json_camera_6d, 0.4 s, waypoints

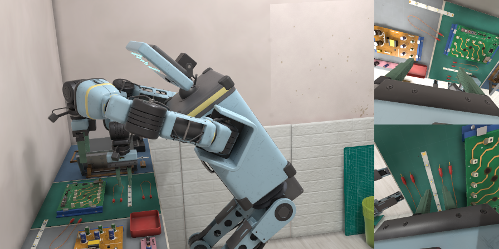R -238 222 1533, 6 97 24, -99 10 -12, 28. L -334 95 1315, 6 97 24, -15 -23 96, 110. Base. Camera 1411, -6 -97 -24
{"right": {"position": [-0.238, 0.222, 1.533], "rotation": [0.143, 0.230, -0.963, -0.988, 0.096, -0.124], "gripper": 0.028}, "left": {"position": [-0.334, 0.095, 1.315], "rotation": [-0.988, 0.090, -0.129, -0.146, -0.230, 0.962], "gripper": 0.110}, "base": [0.000, 0.000, 0.000]}

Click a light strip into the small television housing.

{"right": {"position": [-0.231, 0.234, 1.544], "rotation": [0.145, 0.229, -0.963, -0.987, 0.096, -0.126], "gripper": 0.025}, "left": {"position": [-0.334, 0.095, 1.315], "rotation": [-0.988, 0.090, -0.129, -0.146, -0.230, 0.962], "gripper": 0.110}, "base": [0.000, 0.000, 0.000]}
